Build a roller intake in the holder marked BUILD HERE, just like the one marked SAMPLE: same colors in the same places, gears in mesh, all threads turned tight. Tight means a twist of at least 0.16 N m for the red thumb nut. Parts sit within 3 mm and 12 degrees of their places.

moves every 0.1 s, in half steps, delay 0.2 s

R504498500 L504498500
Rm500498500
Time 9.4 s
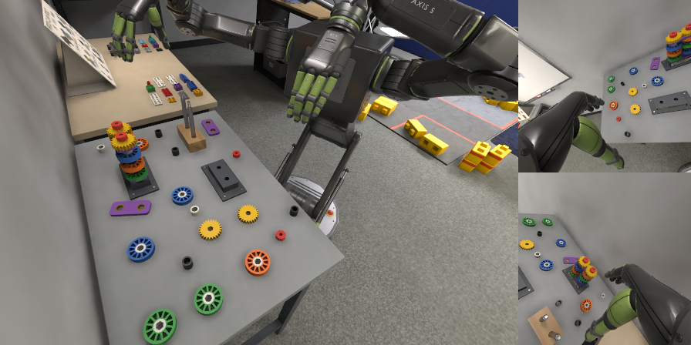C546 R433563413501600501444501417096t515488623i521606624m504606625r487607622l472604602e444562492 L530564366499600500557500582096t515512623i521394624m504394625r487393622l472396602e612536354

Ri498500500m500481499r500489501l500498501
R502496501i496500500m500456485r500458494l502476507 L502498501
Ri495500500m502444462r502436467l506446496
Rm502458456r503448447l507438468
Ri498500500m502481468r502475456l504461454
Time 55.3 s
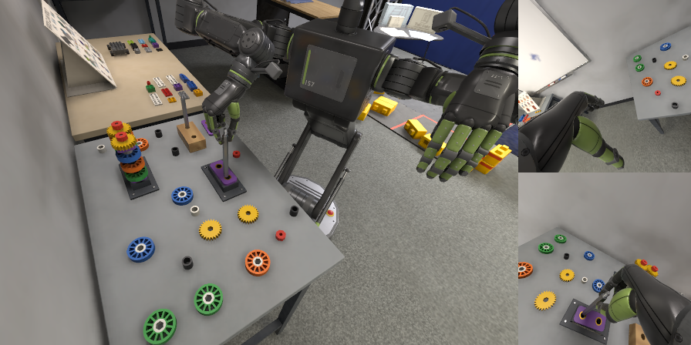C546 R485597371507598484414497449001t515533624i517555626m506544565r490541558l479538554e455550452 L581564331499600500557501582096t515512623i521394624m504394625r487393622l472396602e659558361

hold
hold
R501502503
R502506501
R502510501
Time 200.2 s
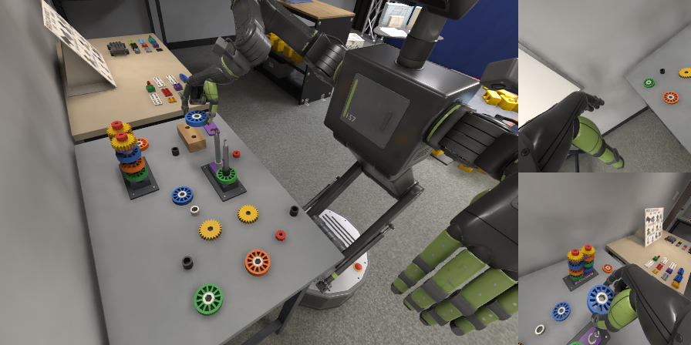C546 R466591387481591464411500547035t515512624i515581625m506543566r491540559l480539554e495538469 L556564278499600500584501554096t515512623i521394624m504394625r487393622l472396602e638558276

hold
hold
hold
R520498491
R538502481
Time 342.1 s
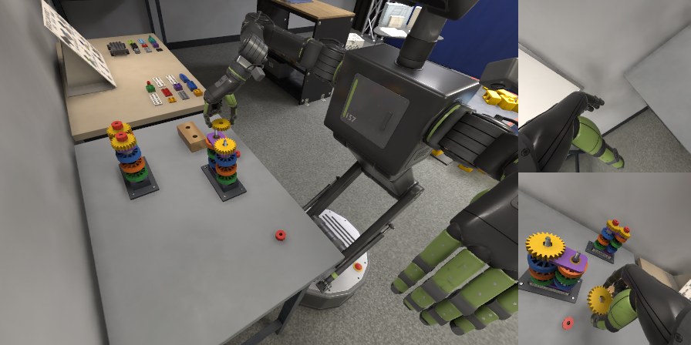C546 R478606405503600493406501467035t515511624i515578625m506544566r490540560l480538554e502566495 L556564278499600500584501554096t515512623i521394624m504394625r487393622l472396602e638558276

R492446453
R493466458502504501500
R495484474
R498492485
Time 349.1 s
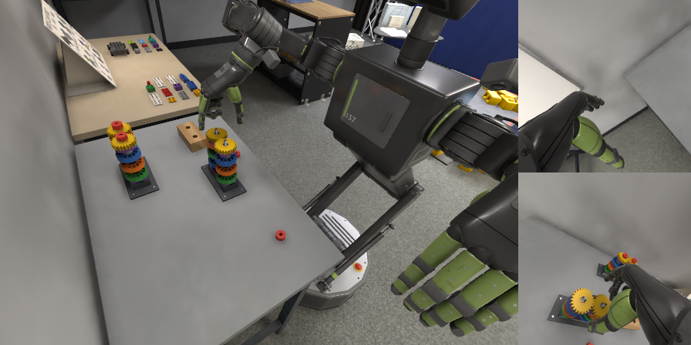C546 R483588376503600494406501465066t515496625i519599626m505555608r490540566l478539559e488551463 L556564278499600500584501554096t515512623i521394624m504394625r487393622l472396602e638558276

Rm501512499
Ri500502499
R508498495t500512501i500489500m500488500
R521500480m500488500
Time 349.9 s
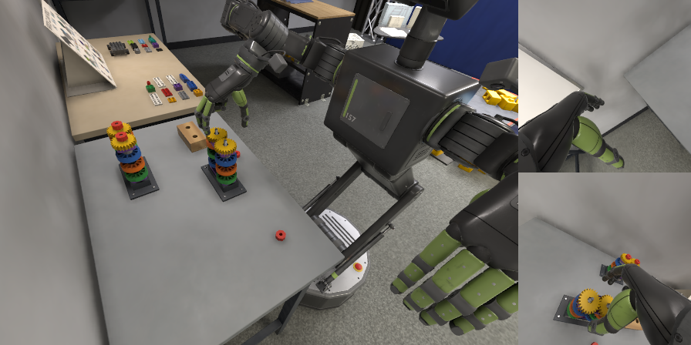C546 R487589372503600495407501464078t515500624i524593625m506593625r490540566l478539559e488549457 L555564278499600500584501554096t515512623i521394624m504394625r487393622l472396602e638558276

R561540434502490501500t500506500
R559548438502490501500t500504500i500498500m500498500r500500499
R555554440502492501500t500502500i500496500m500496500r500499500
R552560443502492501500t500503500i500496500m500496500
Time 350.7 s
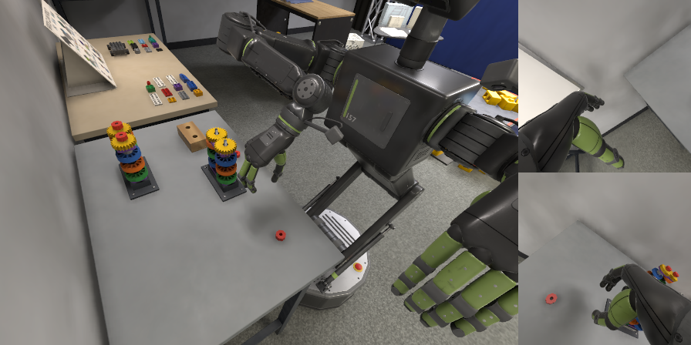C546 R512609344501600499412501452045t515516624i524576625m506576625r490540566l478539559e490552420 L556564278499600500584501554096t515512623i521394624m504394625r487393622l472396602e638558276

R536556464500492500500t500501500i500499500m500499500r500500501
R527544475499496502500
R516530486499498502500t500499500m500501500
R508518495
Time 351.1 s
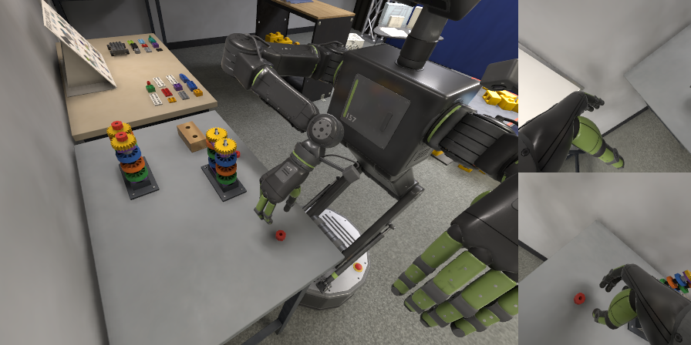C546 R522624333501600501416501446040t515519624i524574625m506574625r490541566l478539559e494560406 L556564278499600500584501554096t515512623i521394624m504394625r487393622l472396602e638558276

R502510501
hold
hold
hold
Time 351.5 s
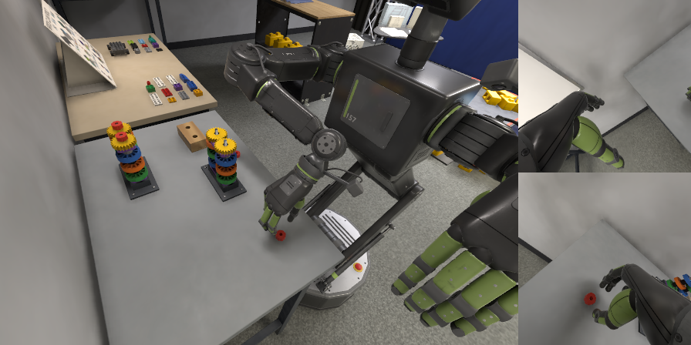C546 R524629331500600500416501445041t515518624i524574625m506575625r490540566l478539559e495563403 L556564278499600500584501554096t515512623i521394624m504394625r487393622l472396602e638558276

hold
hold
hold
R499496502
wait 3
R507518497
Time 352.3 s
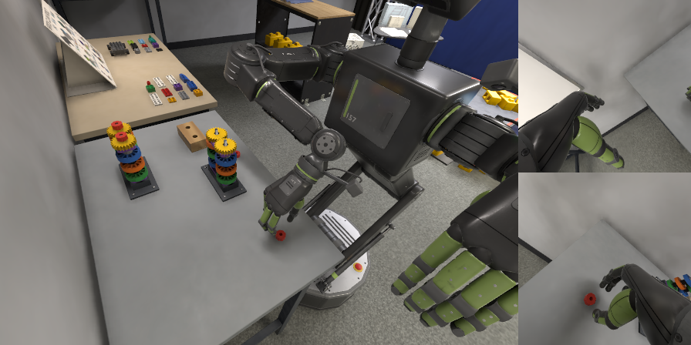C546 R524629331501600500416501445041t515518624i524574625m506575625r490540566l478539559e495563403 L556564278499600500584501554096t515512623i521394624m504394625r487393622l472396602e638558276

R510536492
R507542493
R504536498500500500500
R502522501
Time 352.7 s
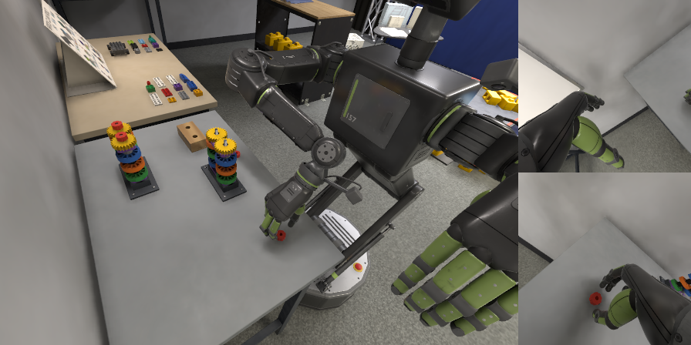C546 R525634330501600500417501445041t515518624i524574625m506575625r490540566l478539559e496565401 L556564278499600500584501554096t515512623i521394624m504394625r487393622l472396602e638558276

hold
hold
hold
Rt500505500i500495500m500495500
hold
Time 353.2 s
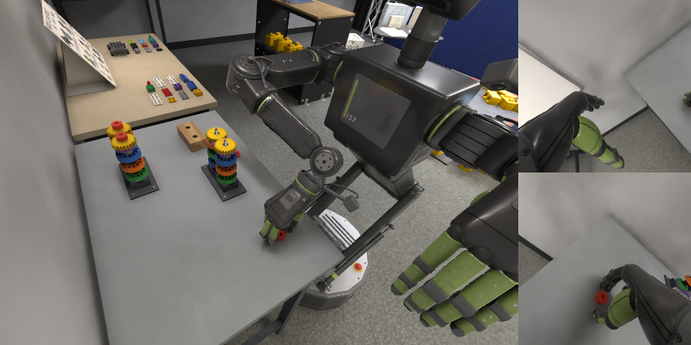C546 R525638329501600500416501445041t515518624i524574625m506575625r490540566l478539559e497568400 L556564278499600500584501554096t515512623i521394624m504394625r487393622l472396602e638558276

Rt500505500i500495500m500495500
Rt500504500i500495500m500495500
Rt500504500i500495500m500495500
Rt500504500i500495500m500495500
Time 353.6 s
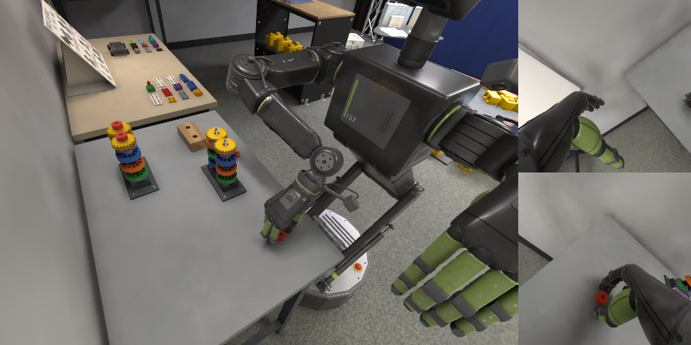C546 R525638329501600500416501445031t515523624i524569625m506570625r490540566l478539559e497568400 L556564278499600500584501554096t515512623i521394624m504394625r487393622l472396602e638558276

Rt500505500i500495500m500495500
Rt500505500i500495500m500495500
Rt500505500i500494500m500495500
Rt500502499i500498499m500499499
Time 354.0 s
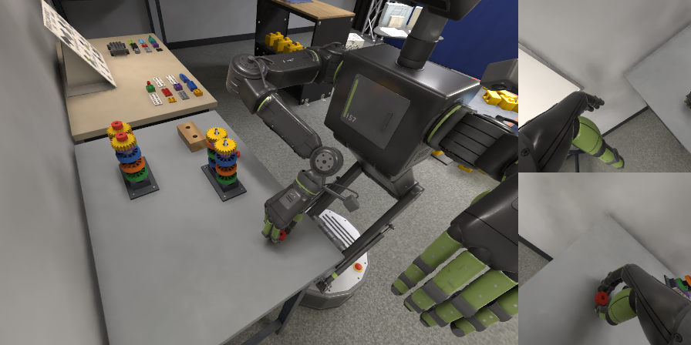C546 R525638329501600500416501445021t515528625i524563626m506564625r490540566l478539559e497568400 L556564278499600500584501554096t515512623i521394624m504394625r487393622l472396602e638558276

Rt500506498i499497499m500498499r500500499
Rt501511497i499496498m500496498r500500497l501500497
Rt501513497m500495498
Ri499495498r500500497
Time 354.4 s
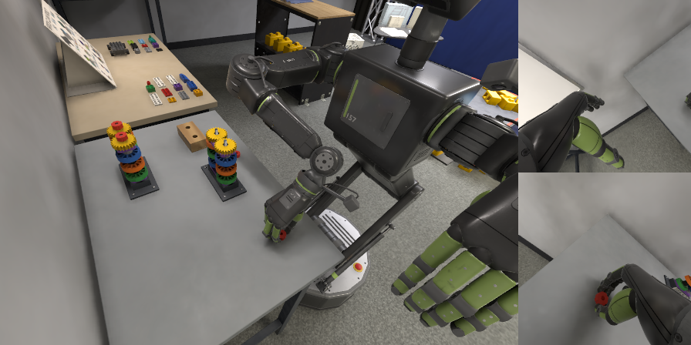C546 R525638329501600501416501445019t515528624i524562626m506563625r490541566l478539559e497568400 L556564278499600500584501554096t515512623i521394624m504394625r487393622l472396602e638558276

Ri499494498m499494497r500500497l501501497
hold
Rr500500497
Rm500494498l501499499
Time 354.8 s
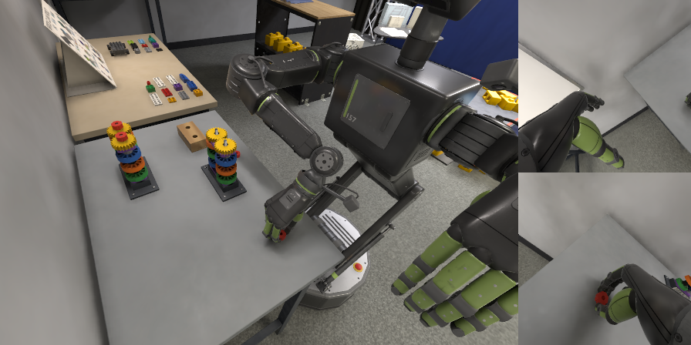C546 R525638329501600501416501445017t515530624i524562625m506562625r490540562l479540555e497568400 L556564278499600500584501554096t515512623i521394624m504394625r487393622l472396602e638558276

hold
hold
hold
hold
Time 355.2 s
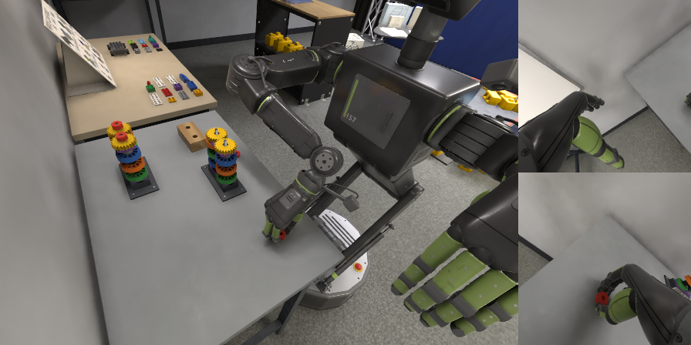C546 R525638329501600501416501445017t515530624i524561625m506562625r491540560l480539554e497568400 L556564278499600500584501554096t515512623i521394624m504394625r487393622l472396602e638558276

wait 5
R495476509
R487454518500498500500
R473432528500494500500
R465420537500490500500
R459412543500490500500
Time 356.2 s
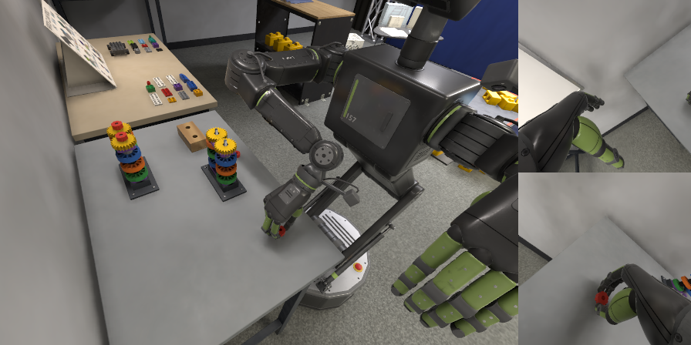C546 R523633331501600501417501445017t515530624i524561625m506562625r491540560l480539554e495565402 L556564278499600500584501554096t515512623i521394624m504394625r487393622l472396602e638558276

R456410546500490500500
R456410546500490500500
R455412547500490500500
R451416550500490500500
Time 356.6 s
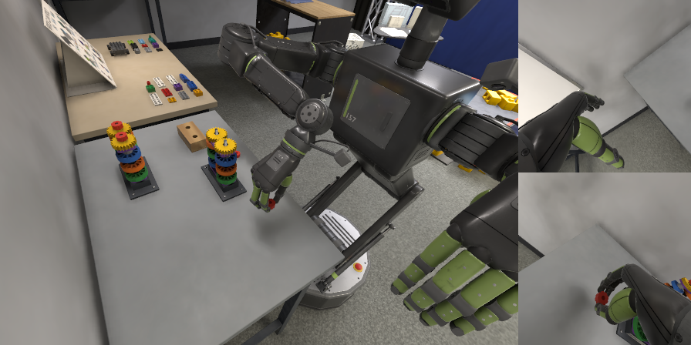C546 R514615339500600500421501439017t515530624i524561625m506562625r491540560l480539554e490554417 L556564278499600500584501554096t515512623i521394624m504394625r487393622l472396602e638558276

R445422555502490501500
R441432562502490501500
R436444566500490500500
R432462569500490500500
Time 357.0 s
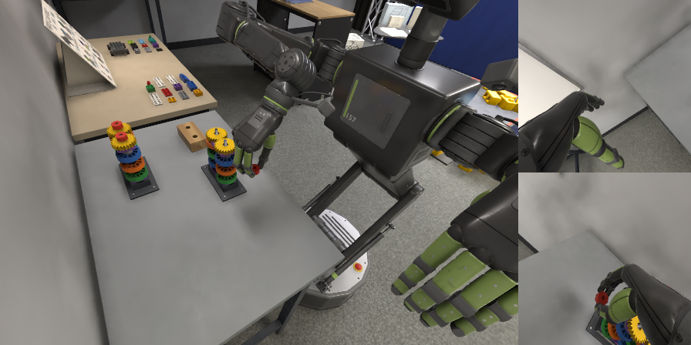C546 R503597350500600501426501433017t515530624i524561625m506562625r491540560l480539554e487548436 L556564278499600500584501554096t515512623i521394624m504394625r487393622l472396602e638558276

R432480569500492500500
R444496557500492500500
R458508542
R474508526500498500500
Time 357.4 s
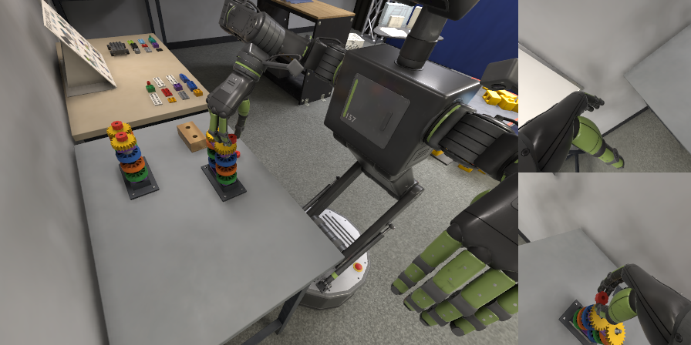C546 R488588364500600500431500427017t515530624i524561625m506562625r491540560l480539554e487550457 L556564278499600500584501554096t515512623i521394624m504394625r487393622l472396602e638558276

R488504516500498500500
R496500507
hold
hold
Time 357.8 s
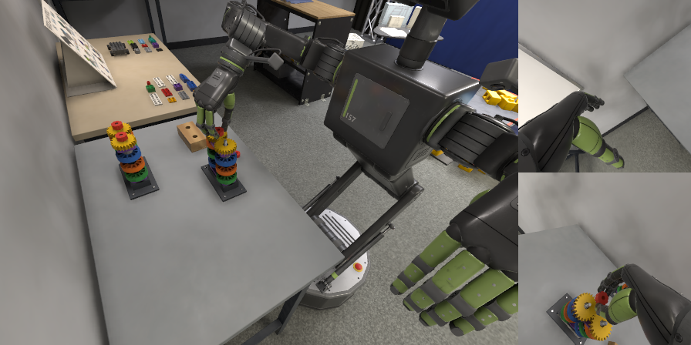C546 R482590370501600500434501425017t515530624i524561625m506562625r491540560l480539554e488554464 L555564278499600500584501554096t515512623i521394624m504394625r487393622l472396602e638558276

hold
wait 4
R514502504500498500500
R525508506
R522514506500498500500
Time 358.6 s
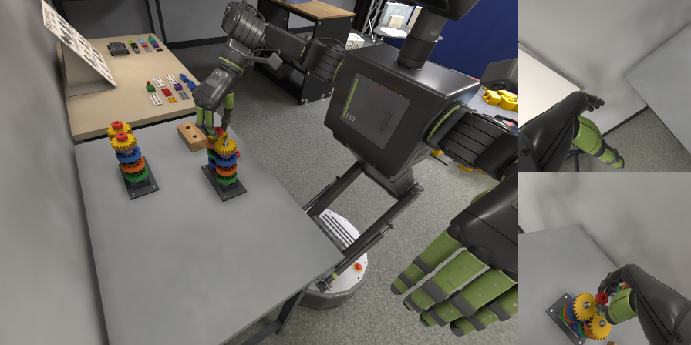C546 R481590370500600501434501425017t515530624i524561625m506562625r491540560l480539554e488554465 L556564278499600500584501554096t515512623i521394624m504394625r487393622l472396602e638558276

R514516504
R508510502
hold
hold
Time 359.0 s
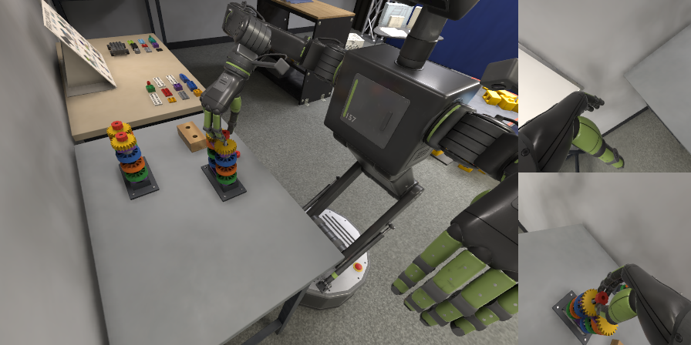C546 R486593371501600501435501424017t515530624i524561625m506562625r491540560l480539554e488555465 L556564278499600500584501554096t515512623i521394624m504394625r487393622l472396602e638558276

hold
R502498501500498500500
R502502501500496500500
R501504503
R501504503
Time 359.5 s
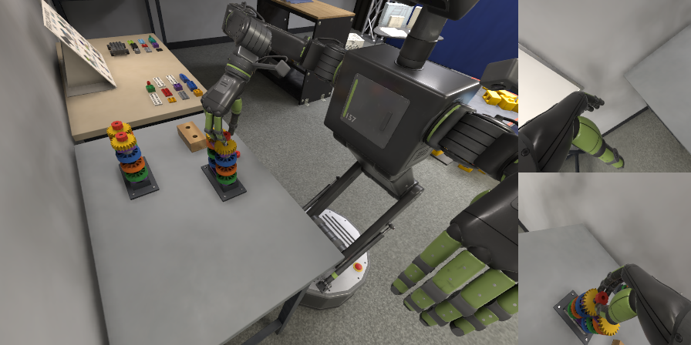C546 R486594371501600501436501424017t515530624i524561625m506562625r491540560l480539554e488555465 L556564278499600500584501554096t515512623i521394624m504394625r487393622l472396602e638558276

R501504503e501496506
R502506501
R502504501
R502504501
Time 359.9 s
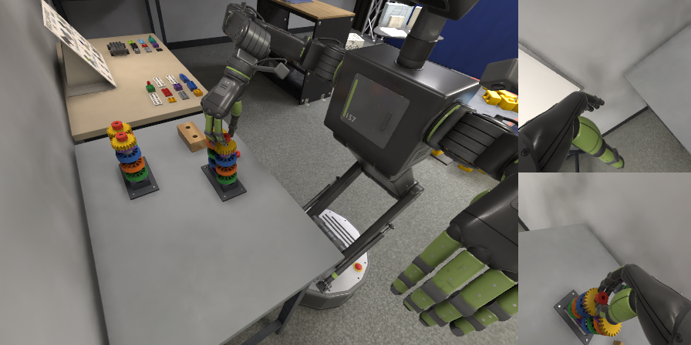C546 R486595371501600501436501423017t515530624i524561625m506562625r491540560l480539554e488555465 L555564278499600500584501554096t515512623i521394624m504394625r487393622l472396602e638558276

R501502503
hold
hold
hold
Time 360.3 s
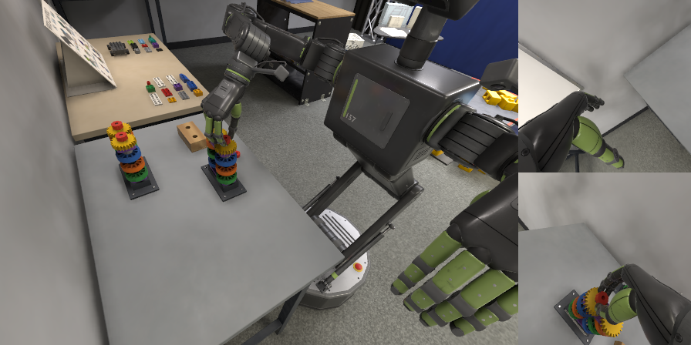C546 R486596371501600501436501423017t515530624i524561625m506562625r491540560l480539554e488555465 L555564278499600500584501554096t515512623i521394624m504394625r487393622l472396602e638558276

R501500503499514502500t500505499i499499500m500498500r499500506l499500505
R501500503499534502500t501510498i499496499m500496499r499500504l499500504
R502500501500554500500t501514496i499494498m500494497r499501500l499501500
R502500501501572498500t502514496m500493497r500500497l501501497
R500502500500586500500t502514496r500500497
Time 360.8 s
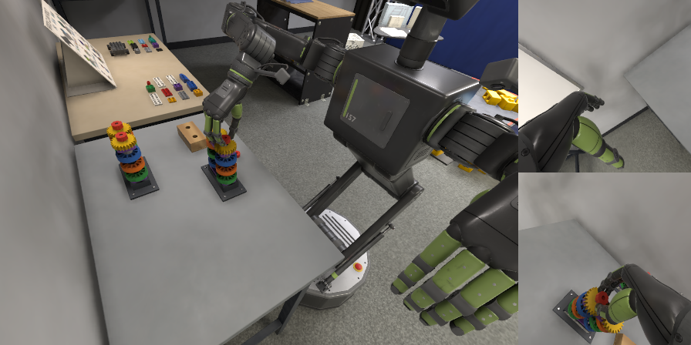C546 R486596371500600500424500435018t515530624i524562625m506563626r490540564l479539558e487554464 L556564278499600500584501554096t515512623i521394624m504394625r487393622l472396602e638558276

R499502502500594500500r500501497l501501498e504460413
R501502503500598500500e519434411
R501502503502600501500t503514496r500501497l500500498e538412411
R501502503503600499500r500501497l500500498e554406411
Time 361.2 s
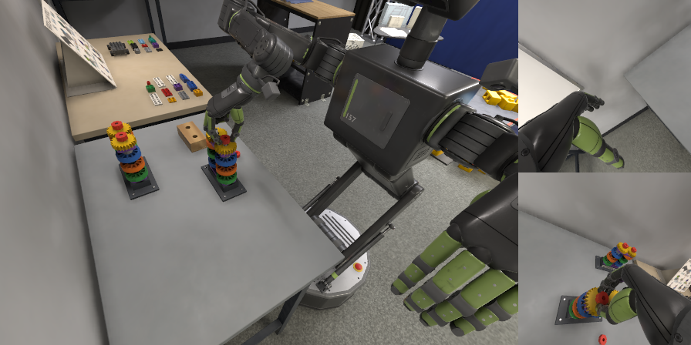C546 R486597371501600500400501495017t514530624i524561625m507563625r490541560l479540554e487548448 L556564278499600500584501554096t515512623i521394624m504394625r487393622l472396602e638558276

R501502503501600498500e560420415
R500502504500600500500e543460423
R500504504500600500500r500501499l500501499
R500504504500598500500
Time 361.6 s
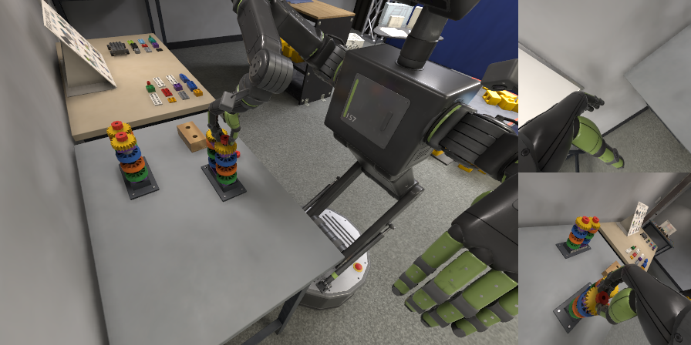C546 R486596371500600500424500565017t514530624i524561625m507563625r490542557l478541552e497529430 L556564278499600500584501554096t515512623i521394624m504394625r487393622l472396602e638558276

R501504503501598498500e501522456
R502504504501600498500
R502504504500592500500
R501504503498556499500
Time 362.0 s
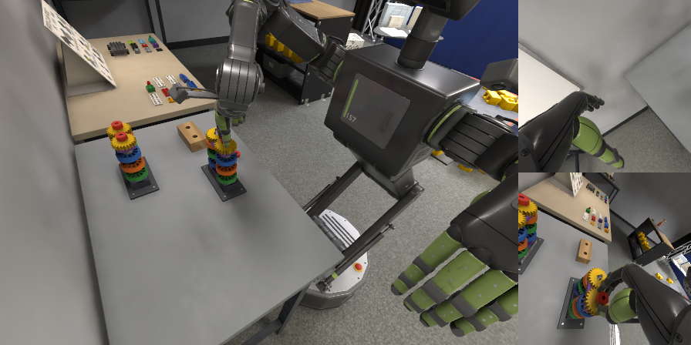C546 R486597371500600501489499599017t514530624i524561625m507563625r490543556l478541551e500531418 L556564278499600500584501554096t515512623i521394624m504394625r487393622l472396602e638558276

R501504503498520499500
hold
Rt504514496m499492497
R501498503500500500500
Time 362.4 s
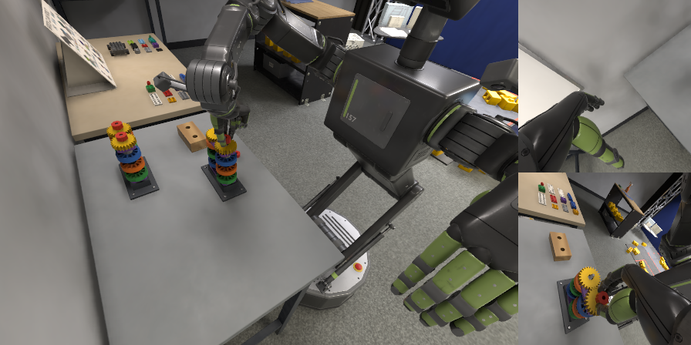C546 R486597371500600501524500597017t515530624i524561625m507563625r490543556l478541551e499534416 L556564278499600500584501554096t515512623i521394624m504394625r487393622l472396602e638558276

hold
hold
hold
hold
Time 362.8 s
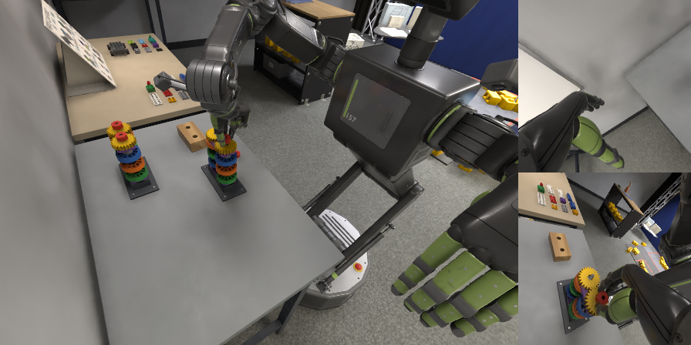C546 R486596371500600501524499597017t516530624i524561625m506562625r490543556l478541551e499534416 L556564278499600500584501554096t515512623i521394624m504394625r487393622l472396602e638558276

R501498503
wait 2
Rt501513497m500494498
R501502503500496500500t500506498i499497499m500497499
R501506503498486499500t500499500i500501500m500501500
R501506503498458499500t500498500i500502500m500502500
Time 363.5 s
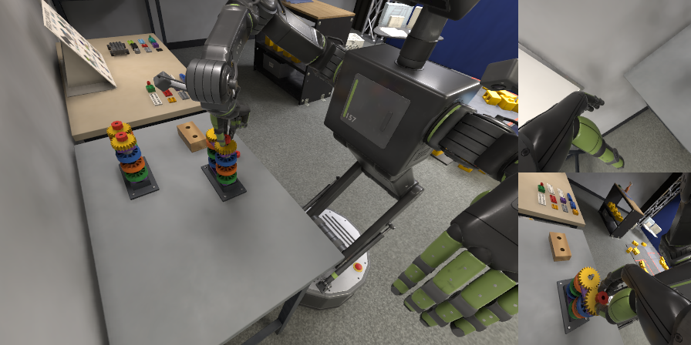C546 R486596371500600501524499597017t516530624i524562625m506562625r490543556l478541551e499534416 L556564278499600500584501554096t515512623i521394624m504394625r487393622l472396602e638558276

R501504503500428500500t500496500i500504500m500505500
R501500503500408500500i500504500e506478520
R502498501500398500500e517460529
R502498501500394500500i500502500m500502500r500498503l501498502e514458542
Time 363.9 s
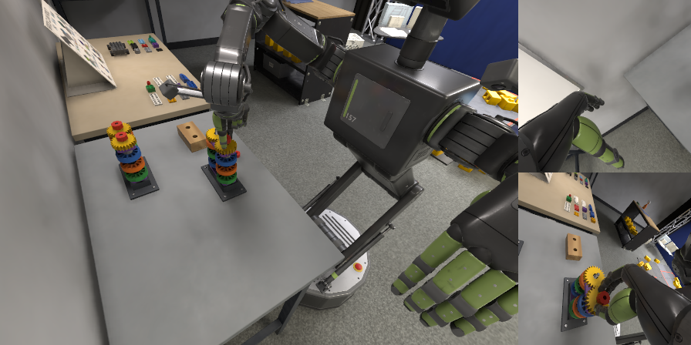C546 R486598371500600500493500600022t516527624i524564625m506565625r490543556l478541551e499533418 L556564278499600500584501554096t515512623i521394624m504394625r487393622l472396602e638558276

R502498504500392500500t499500500i500502500r500498506l501498505
R501498503500392500500r500498506l500499504
R501498503500394500500r500500503l500499503
R501498503498394499500r500500502l500500502
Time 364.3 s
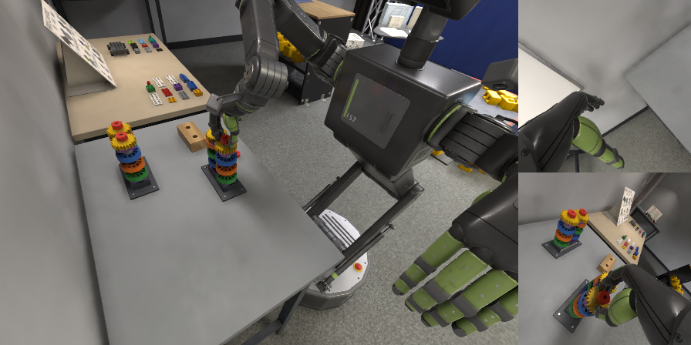C546 R486598371501600501423500564027t516525624i524567625m506568625r490541559l479540553e501525427 L556564278499600500584501554096t515512623i521394624m504394625r487393622l472396602e638558276

R501498503498394499500r500500502
R502498504499394502500l500500502
R502500504499394502500r500500502
R501500503498400499500r500500502l500500502e492550589
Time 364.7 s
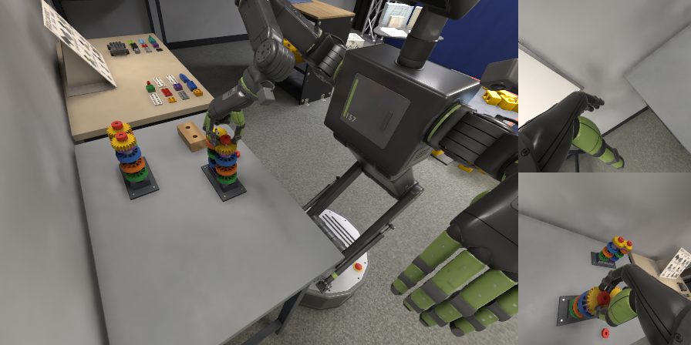C546 R486598371501600501401501488028t515525624i524568625m506568625r490540563l478539556e496529447 L556564278499600500584501554096t515512623i521394624m504394625r487393622l472396602e638558276

R500500504498408499500r500500502
R501498503498414499500l501500502
R499498502498418499500
R499498502500424500500e487552518
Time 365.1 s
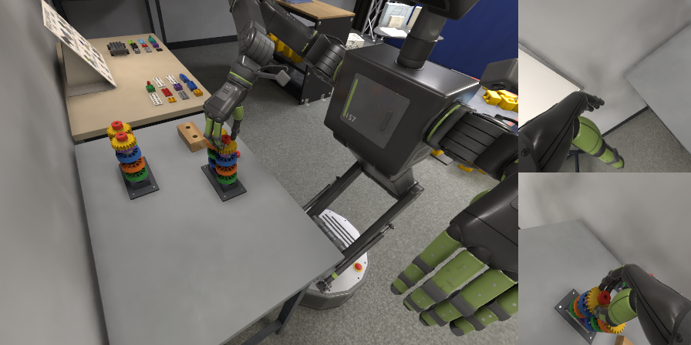C546 R486598371500600501437501423028t515525624i524568625m506568625r490540565l478539559e494540467 L556564278499600500584501554096t515512623i521394624m504394625r487393622l472396602e638558276

R498498503500452500500
R499500502498482499500
hold
hold
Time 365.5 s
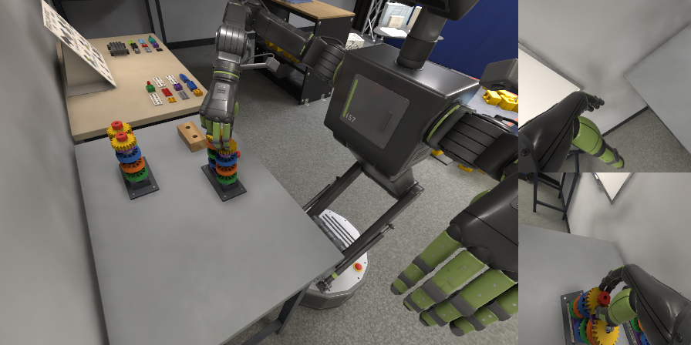C546 R486598371500600501483501401028t515525624i524568625m506568625r490540566l479539560e492549471 L555564278499600500584501554096t515512623i521394624m504394625r487393622l472396602e638558276

hold
hold
R501500503
hold
hold
